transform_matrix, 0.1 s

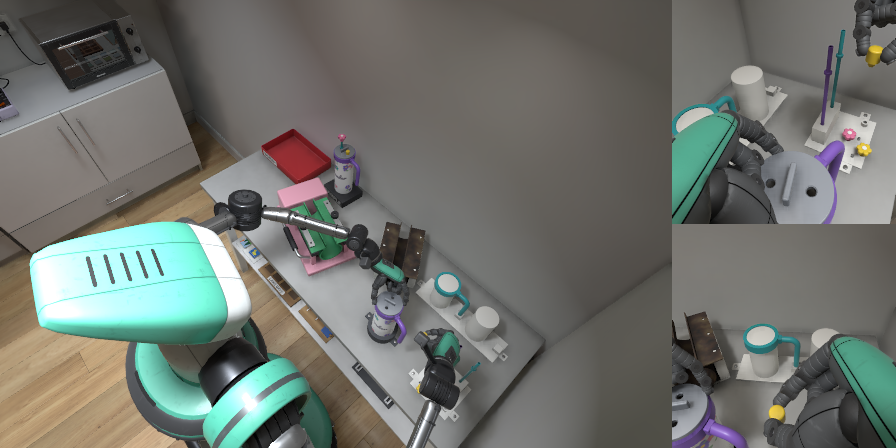R 446 -288 287, 12 60 -79, 98 -20 0, 4, tips 15 33 124, 16 58 125, 7 45 63, -10 42 56, -22 42 51. L 474 -142 217, -37 -38 -85, -73 69 1, 49, tips 15 -4 124, 15 -91 125, 6 -45 63, -10 -43 56, -22 -42 51. Base. Camera 33 -390 1265, 39 43 -81, 75 -66 1
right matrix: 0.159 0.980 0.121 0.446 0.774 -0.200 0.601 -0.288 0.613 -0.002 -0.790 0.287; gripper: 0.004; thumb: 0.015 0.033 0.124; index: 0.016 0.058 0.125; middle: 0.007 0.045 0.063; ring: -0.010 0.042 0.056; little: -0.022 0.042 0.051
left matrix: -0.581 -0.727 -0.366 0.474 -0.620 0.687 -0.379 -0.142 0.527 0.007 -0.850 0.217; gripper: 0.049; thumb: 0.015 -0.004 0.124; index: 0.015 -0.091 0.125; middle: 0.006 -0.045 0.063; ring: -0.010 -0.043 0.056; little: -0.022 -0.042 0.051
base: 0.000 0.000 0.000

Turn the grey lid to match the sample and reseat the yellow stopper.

right matrix: 0.159 0.980 0.121 0.446 0.774 -0.199 0.601 -0.288 0.613 -0.002 -0.790 0.287; gripper: 0.000; thumb: 0.016 0.040 0.122; index: 0.017 0.051 0.122; ring: -0.010 0.042 0.057
left matrix: -0.680 -0.597 -0.427 0.474 -0.510 0.802 -0.309 -0.142 0.527 0.007 -0.850 0.217; gripper: 0.034; thumb: 0.015 -0.016 0.124; index: 0.015 -0.078 0.125; middle: 0.006 -0.044 0.064
